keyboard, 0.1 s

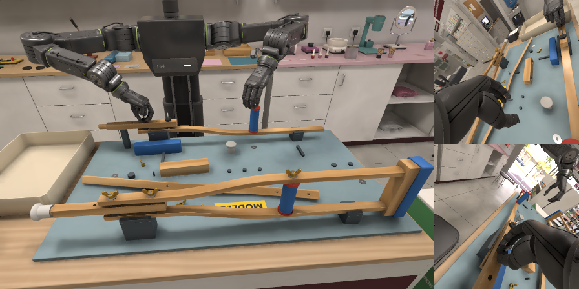R -281 413 803, 1 100 1, 100 -1 7, 15, tips 13 26 104, 20 53 105, 5 54 105, -8 36 48, -18 35 43. L 111 328 741, -1 100 0, 65 0 76, 31, tips 13 -17 105, 18 -61 105, 4 -61 106, -10 -61 103, -23 -63 92. Base. Camera 551, -1 55 83, 100 1 0

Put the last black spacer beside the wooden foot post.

R> x15
